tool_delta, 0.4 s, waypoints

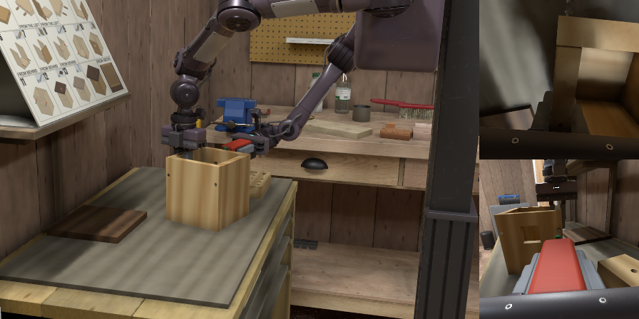R -9 462 1827, -52 1 -85, -85 -2 52, 42. L -135 472 1618, -1 100 -2, 86 0 -51, 16. Base. Camera 595, 1 26 97, 100 -2 0

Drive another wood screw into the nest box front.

R502498520500500502490 L516501500500502502484 B500500500
